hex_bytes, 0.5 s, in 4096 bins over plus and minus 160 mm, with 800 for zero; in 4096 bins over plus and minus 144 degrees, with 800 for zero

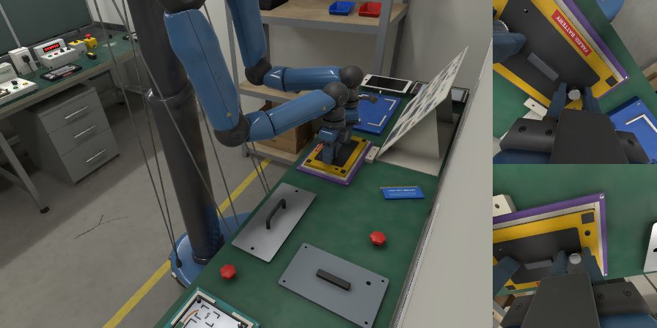R 214 692 899, 0 100 0, -57 0 -82, 31. L 286 691 1009, 0 100 0, -3 0 100, 31. Base. Camera 1537, -5 61 79, 100 9 0

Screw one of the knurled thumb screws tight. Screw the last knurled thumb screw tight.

7F77F87F580180349BAB68028017F08027FF497AA9800800800
